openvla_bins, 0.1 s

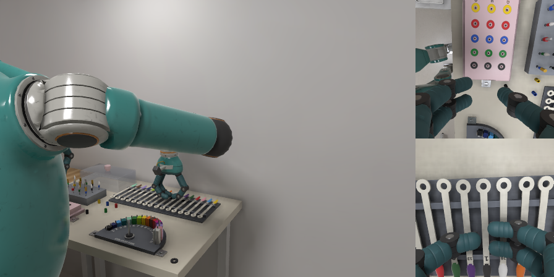R -121 197 1084, 1 98 20, -91 -7 40, 7, tips 0 -13 129, 12 11 131, -12 11 131. L -443 102 966, -2 97 24, 42 -21 88, 29, tips 0 24 146, 12 -22 147, -12 -22 147. Base. Camera 474, 1 -97 -23

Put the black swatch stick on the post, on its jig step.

127 131 127 129 129 130 14 128 128 128 128 128 128 128 128 128 128 128 128 128 128 128 59 128 128 128 128 128 128 128 128 128 128 128 128
